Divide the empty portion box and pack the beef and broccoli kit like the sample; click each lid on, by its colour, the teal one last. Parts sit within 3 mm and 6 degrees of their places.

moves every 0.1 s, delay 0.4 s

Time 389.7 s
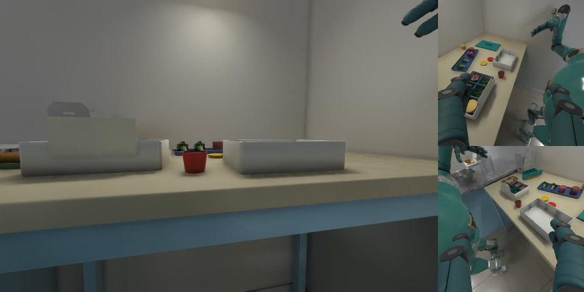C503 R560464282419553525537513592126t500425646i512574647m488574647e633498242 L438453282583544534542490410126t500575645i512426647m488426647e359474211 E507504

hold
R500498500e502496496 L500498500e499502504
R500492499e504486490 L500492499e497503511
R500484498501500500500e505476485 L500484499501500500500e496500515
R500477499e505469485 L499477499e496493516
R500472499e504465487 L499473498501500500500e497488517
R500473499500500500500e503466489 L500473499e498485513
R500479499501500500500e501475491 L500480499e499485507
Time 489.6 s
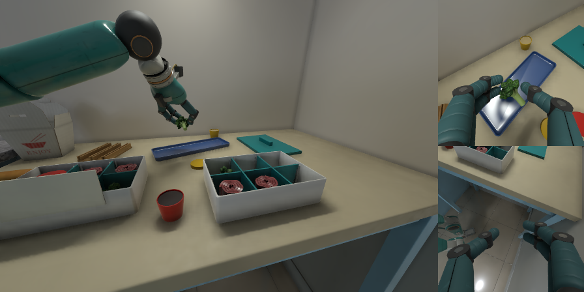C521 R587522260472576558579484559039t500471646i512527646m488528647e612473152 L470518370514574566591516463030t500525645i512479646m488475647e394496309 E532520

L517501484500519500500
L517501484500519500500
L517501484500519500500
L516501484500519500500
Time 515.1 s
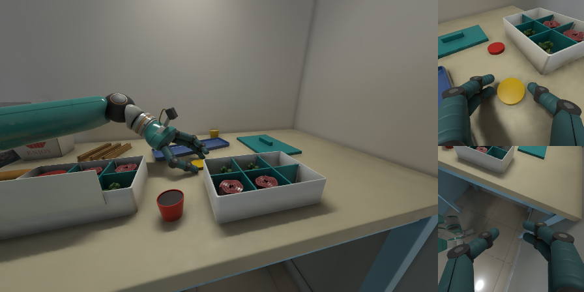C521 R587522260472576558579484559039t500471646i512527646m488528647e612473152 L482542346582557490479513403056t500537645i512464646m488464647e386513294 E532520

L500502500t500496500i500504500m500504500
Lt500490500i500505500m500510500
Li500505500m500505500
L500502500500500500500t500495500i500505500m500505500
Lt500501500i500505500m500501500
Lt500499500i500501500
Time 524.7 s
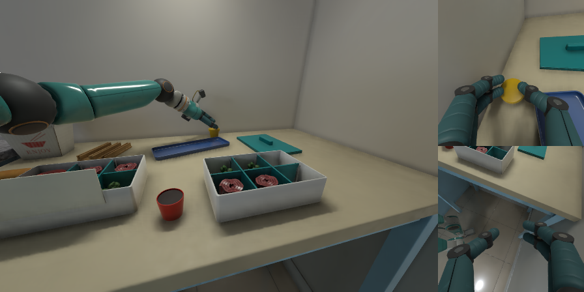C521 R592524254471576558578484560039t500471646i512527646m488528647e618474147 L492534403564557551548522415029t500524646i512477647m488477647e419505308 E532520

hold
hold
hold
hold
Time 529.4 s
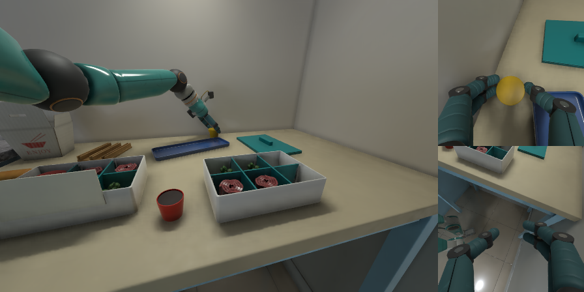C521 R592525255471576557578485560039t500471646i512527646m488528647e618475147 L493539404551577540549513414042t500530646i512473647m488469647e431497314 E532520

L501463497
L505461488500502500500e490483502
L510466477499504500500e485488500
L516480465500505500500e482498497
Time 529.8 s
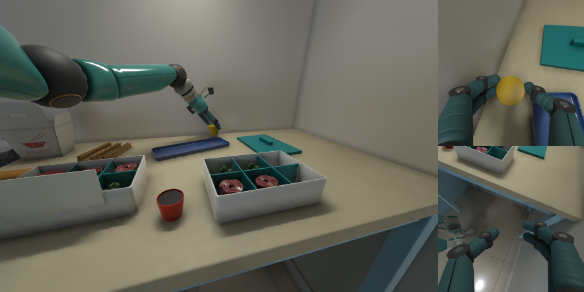C521 R592525255471576557578484560039t500471646i512527646m488528647e618475147 L493532404551577540549513414042t500530645i512473647m488469647e430494314 E532520

L521494456500506500500
L522499452500506500500
L522502451499507500500
L523502451499507500500
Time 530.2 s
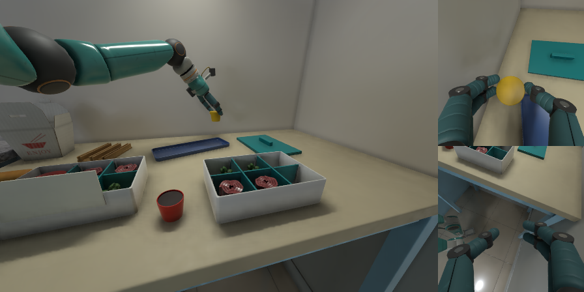C521 R587523260471577558579485559039t500471646i512527646m488528647e612473153 L495516402553577537544513411042t500530645i512473647m488469647e421488322 E532520

L522501452500507500500
L522501452500507500500
L523502452499507500500
L523501453499507499500
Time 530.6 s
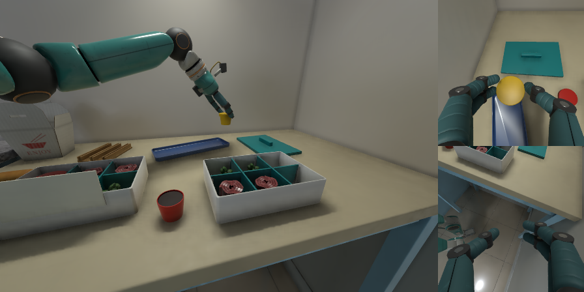C521 R587523260472577558579485559039t500471646i512527646m488528647e612473153 L505516381556577532535513407042t500530645i512473647m488469647e415492320 E532520

L523501452499507499500
L522501452500507500500e507504501
L522502453500507500500
L521504456500506500500
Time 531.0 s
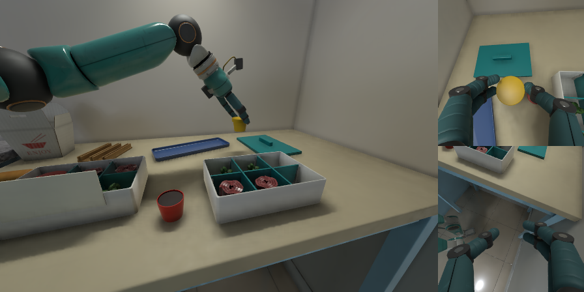C521 R587523260472577558579485559039t500471646i512527646m488528647e612473153 L515516361559577526526513404042t500530645i512473647m488469647e415495319 E532520

L520505460500506500500
L514507471500504500500
L508509482499503500500
L504507492
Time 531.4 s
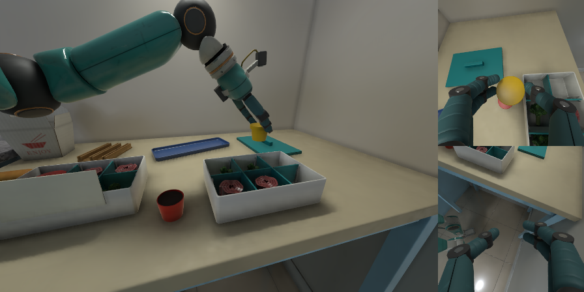C521 R587522260472577558579485559039t500471646i512527646m488528647e612473153 L524517340561577521517513402042t500530645i512473647m488469647e419497319 E532520

hold
hold
hold
L500505500
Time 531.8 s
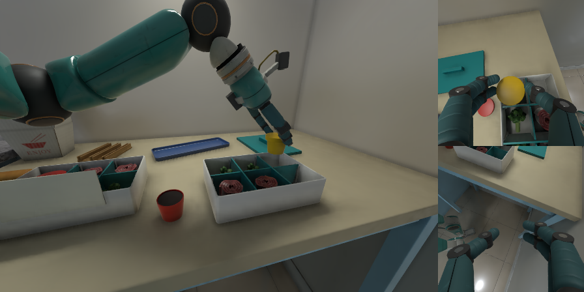C521 R587522260472577558579485559039t500471646i512527646m488528647e612473153 L529520331562577517512513402042t500530645i512473647m488469647e422500319 E532520

L500511500
L501515500
L501515500
L500514500501499500500
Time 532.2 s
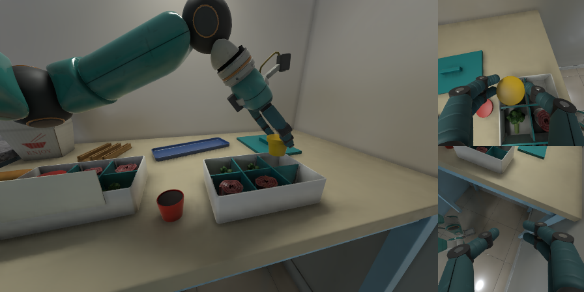C521 R587522260472577558579484559039t500471646i512527646m488528647e612473152 L529521331562577517512513402042t500530645i512473647m488469647e422501318 E532520

L500512500
L500507499500500500500
hold
hold
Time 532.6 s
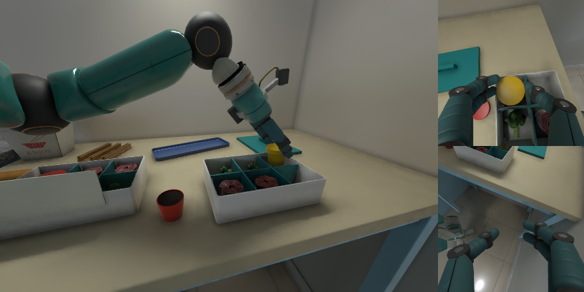C521 R587522260472577558579485559039t500471646i512527646m488528647e612473152 L529528331562577518513513402042t500530645i512473647m488469647e422504317 E532520

hold
hold
Lm500505499
Lt500499500m500502500
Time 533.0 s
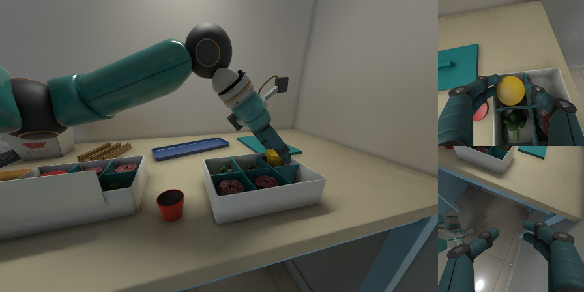C521 R587522260472577558579485559039t500471646i512527646m488528647e612473152 L529530331562577518512513402042t500530645i512473647m488469647e422505316 E532520

Lt500501500m500499500
Lt500502500i500498500m500498500
Lt500503500i500496500m500497500
Lt500503500i500494500m500497500
Li500495500m500499500
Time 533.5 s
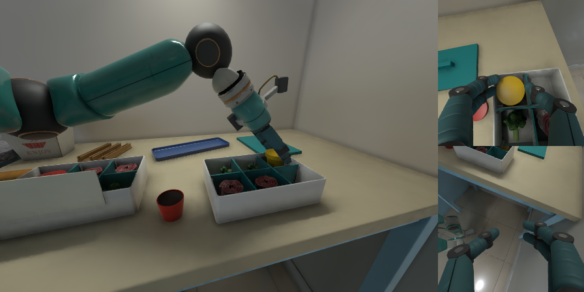C521 R587522260472577558579485559039t500471646i512527646m488528647e612473152 L529530331562577518512513402043t500531646i512473647m488469647e421505316 E532520

hold
hold
hold
L501500503498501499500t500501500i500499500m500500499
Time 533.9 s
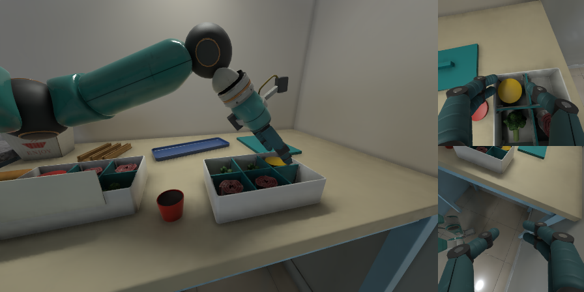C521 R587522260472577558579485559039t500471646i512527646m488528647e612473152 L529529331562577518513513402050t500534646i512468647m488466647e421505316 E532520

L501499507497503497500
L502499510495505495500
L502500512494505494500
L502501513493505494500
L502502514493506494500
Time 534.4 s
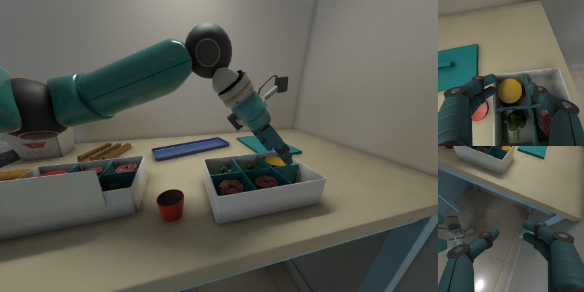C521 R587522260472576558579485559039t500471646i512527646m488528647e612473153 L529529332563576516512511401051t500535646i512467647m488466647e421505316 E532520

L503503513494506494500
L503504513494505494500
L503504513493505494500
L502504512493506494500
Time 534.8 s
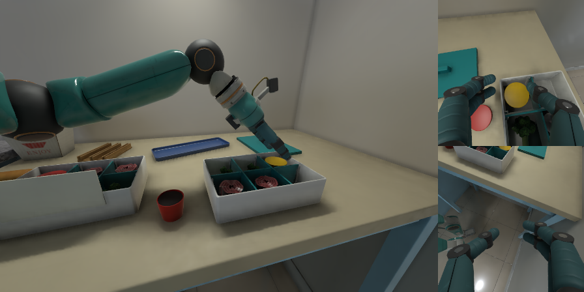C521 R587522260472577558579485559039t500471646i512527646m488528647e612473152 L530529337570572504504501400051t500535646i512466647m488466646e420506315 E532520

L502504512494506494500
L502504513494505494500
L502504511495504495500
L502503508496503497500
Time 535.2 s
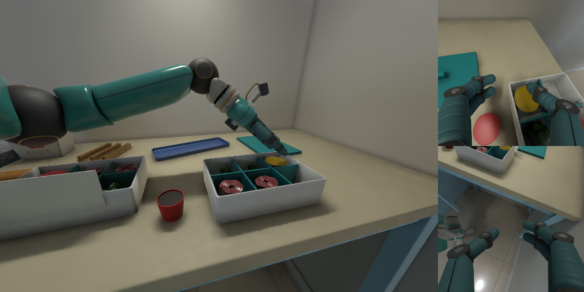C521 R587522260472577558579485559039t500471646i512527646m488528647e612473153 L531531342576565491496491400051t500535646i512466647m488466646e422508315 E532520

hold
hold
L500500500500500500500
hold
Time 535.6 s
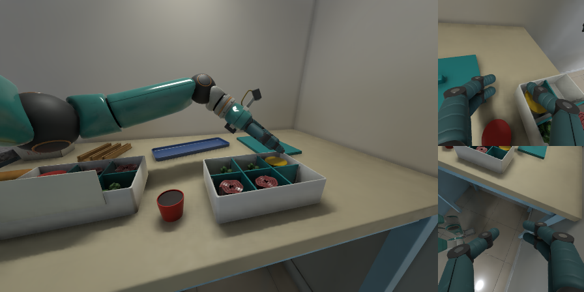C521 R587522260472577558579485559039t500471646i512527646m488528647e612473153 L532533347580557480488484402051t500535646i512466647m488466646e427510314 E532520

hold
L500501500
L500504500
L499507500
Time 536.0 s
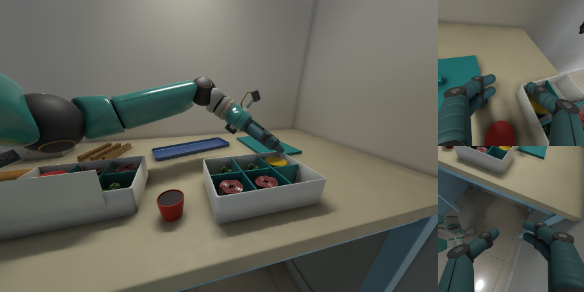C521 R587522260472577558579485559039t500471646i512527646m488528647e612473153 L533532347580557479487483402051t500535646i512466647m488466646e428510314 E532520

L499506500
hold
L500501500
hold
L500501501
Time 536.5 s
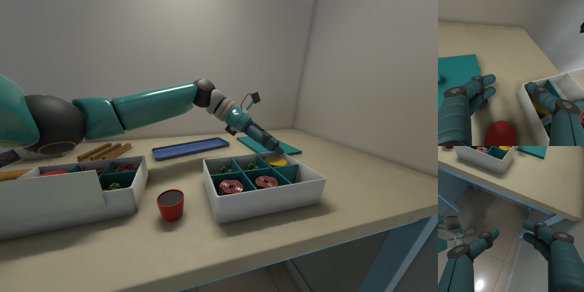C521 R587523260472577558579485559039t500471646i512527646m488528647e612473153 L532534347580557479487483402052t500535646i512466647m488466646e428511314 E532520

L500501501
L500501499
L500501498
L499501498
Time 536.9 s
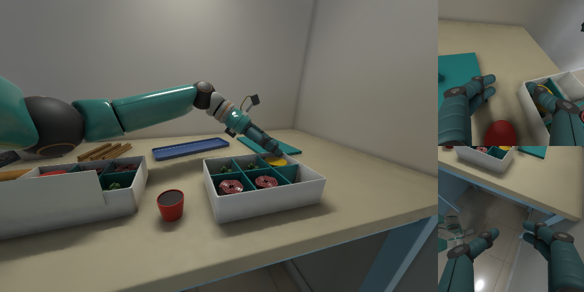C521 R587522260472577558579485559039t500471646i512527646m488528647e612473153 L532535347580557479487483402052t500536646i512466647m488466646e428511314 E532520

L499501498
hold
L499502498
hold
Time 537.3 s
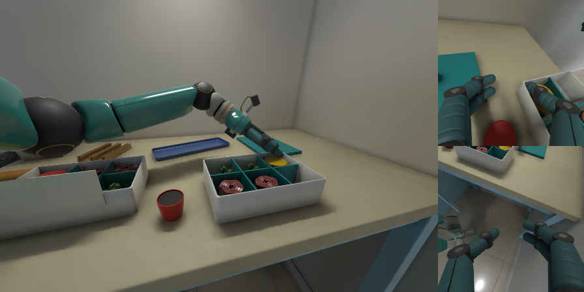C521 R587522260472577558579485559039t500471646i512527646m488528647e612473152 L532535347580557479487483402052t500535646i512466647m488466646e427512314 E532520

hold
hold
L499500501t500502500
L500499502
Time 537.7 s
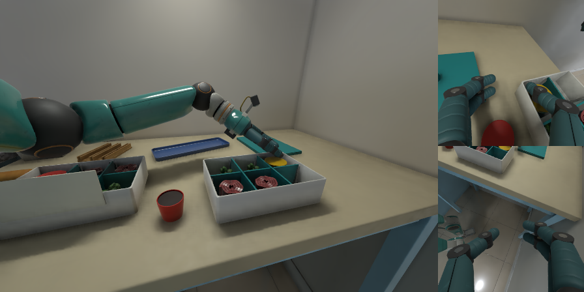C521 R587523260472577558579485559039t500471646i512527646m488528647e612473153 L532535346580556479487482402050t500534645i512466647m488466646e427512313 E532520

L500499502t500502500
L501500502
L501501502t500500501
L501502501t500499500
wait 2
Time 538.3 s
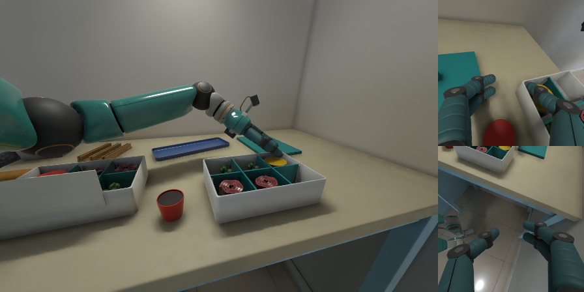C521 R587522260472577558579485559039t500471646i512527646m488528647e612473153 L532535347580557479487482402052t500536645i512466647m488466646e427512314 E532520

L499501500
L499501499
Lt500499500
L499501499
L499501498
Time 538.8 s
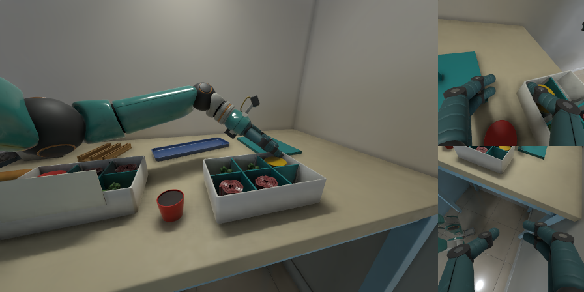C521 R587522260472577558579484559039t500471646i512527646m488528647e612473153 L532536347580557479487483402052t500536645i512466647m488466646e428512314 E532520

hold
hold
hold
L500501499t500501500
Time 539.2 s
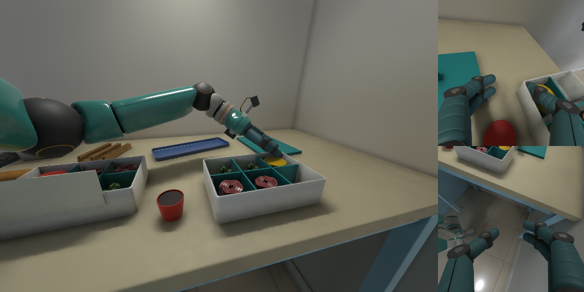C521 R587523260472577558579485559039t500471646i512527646m488528647e612473153 L532536347580556479487482402051t500534645i512466647m488466646e427512313 E532520

L500501498
Lt500502500
L499501498
Lt500503501
Lt500503501
hold
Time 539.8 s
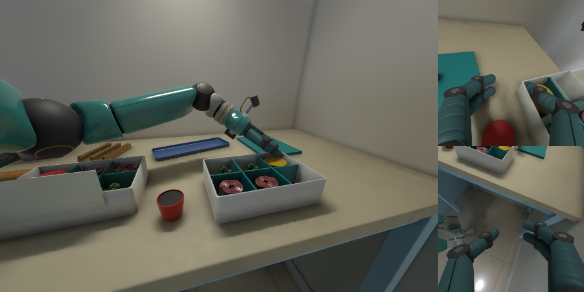C521 R587523260472577558579485559039t500471646i512527646m488528647e612473153 L532536346580556479487482402050t500533645i512466647m488466646e427512313 E532520

hold
R494500507t500492500i500508500m500508500 L500492499t500503500
R487499515499501500500 L499482499
R478499526498502499500i500507500 L495469501501497500500t500501500
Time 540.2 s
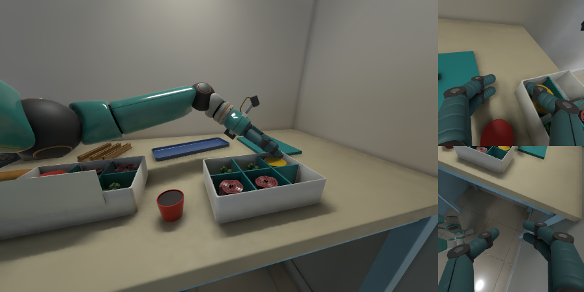C521 R587522260472577558579485559039t500471646i512527646m488528647e612473153 L532536346580557479487482402051t500534646i512466647m488466646e427512313 E532520

R471499534497503499500 L488464503501492500500t500499500
R466498540497504499500 L479467505501487501500
R464498542497504499500t500499500 L473474506502483501500
R463499543497504499500 L470478507502481501500t500499500
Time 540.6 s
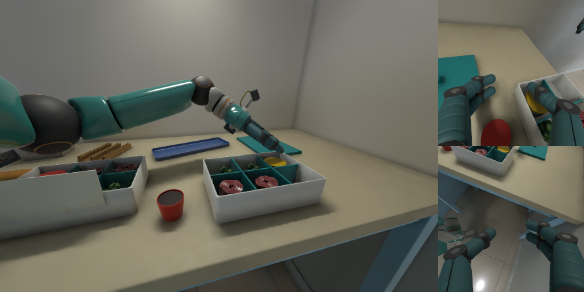C521 R582522266473578557580485558053t500464646i512534646m488535647e614479160 L531529346580557481489483402053t500537646i512466647m488466646e425509315 E532520

R464499542497504500500 L471479507502481501500
R464499542497504500500 L471479506502481501500
R464499542497504499500 L471479506501481501500
R464499542498504499500 L471479507501481501500
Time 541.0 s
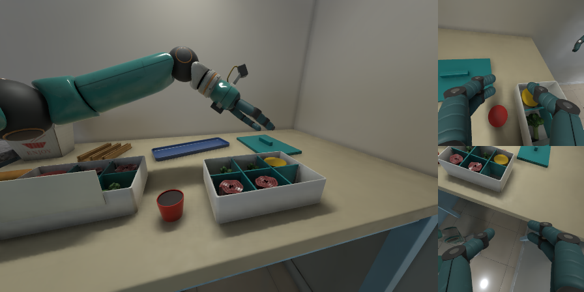C521 R568522284477581554583487555055t500463646i512536646m488536647e614489187 L521516349581558502512486402052t500536646i512466647m488466646e411504314 E532520

R464499542498504499500 L472479508502481501500
R464499543497504499500 L472479508502481501500
R463499543497504500500 L471479508502481501500e481480495
R463499542497504500500 L471479507502481501500
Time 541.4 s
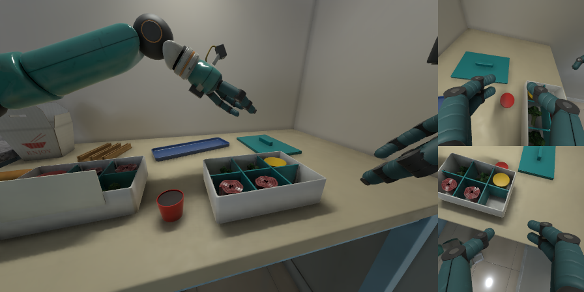C521 R553522303480583552586489550055t500463646i512536646m488536647e606493214 L508507353576559526540489409052t500535646i512466647m488466646e398497312 E532520

R463499542497504499500e459488543 L472479507502481502500
R464500542498504499500e456486540 L472479508501481502500
R466504542498504499500e454488535 L472479509502481501500
R470513538498503500500e455494528 L472480508502481501500
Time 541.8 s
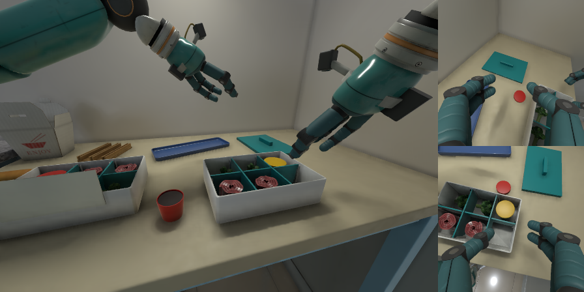C521 R537522321484586549589491545055t500463646i512536646m488536647e591491236 L495497357565559548564493423052t500535646i512466647m488466646e390489310 E532520

R475519533499502500500 L473479508502481501500
R485522522 L474479508502482502500
R494520512500501500500 L476482507502483502500
R499512505 L482485505501487501500
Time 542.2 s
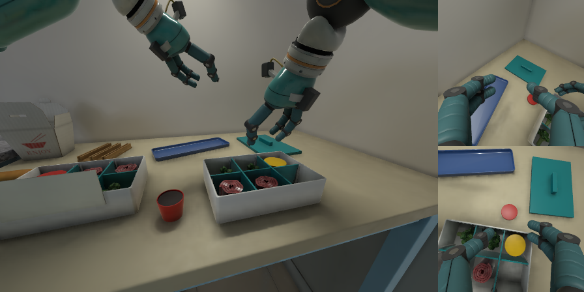C521 R523524339488588546591492541055t500463646i512536646m488536647e571486252 L483488361547559566583497444052t500535646i512466647m488466646e387482309 E532520

L488490504501491501500
L493496502500495501500
R501500500 L498499500500498500500
L500500500
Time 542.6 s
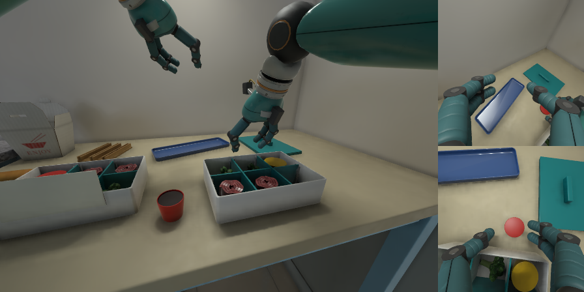C521 R519532345488588545591492540055t500463646i512536646m488536647e563488255 L473480364529557577594499465052t500535646i512466647m488466646e388477310 E532520

hold
R501501500
R503506502
R505513504
